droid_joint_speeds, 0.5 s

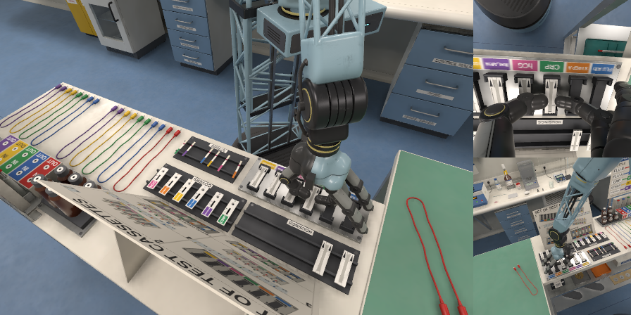R joints 42 38 15 118 -16 24 -53, 569 -267 21, 5 4 -100, 79 60 6, 10, tips 0 -19 158, 30 115 164, 0 14 160, -30 116 164. Torso joints 523. Camera 818 -538 565, -62 22 -75, 40 92 -5

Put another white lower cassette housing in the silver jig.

[0.00, 0.00, 0.00, 0.00, 0.00, 0.00, 0.00, 0.92, 0.000, -0.004, 0.001, 0.000, 0.000, 0.000, 0.000, 0.005, 0.002, 0.000, 0.000, 0.000, 0.000]
